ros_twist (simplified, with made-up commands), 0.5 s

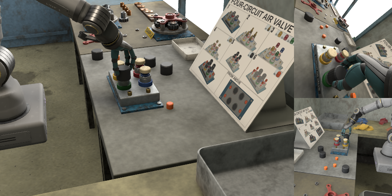R 442 -34 104, 0 -1 -100, 81 58 0, 39, tips 13 11 104, 21 62 106, 5 63 105. Base. Camera 253 -1029 562, 22 84 -49, 96 -27 -2

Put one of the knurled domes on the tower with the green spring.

twist: {linear: {x: -0.001, y: -0.001, z: 0.000}, angular: {x: 0.00, y: 0.01, z: -1.39}}
gripper: {position: 0.024}
thumb: {thumb_x: -0.001, thumb_y: 0.000, thumb_z: -0.002}
index: {index_x: 0.000, index_y: 0.000, index_z: 0.000}
middle: {middle_x: 0.000, middle_y: 0.000, middle_z: 0.000}
cmd_vel: {linear: {x: 0.000, y: 0.000}, angular: {z: 0.000}}
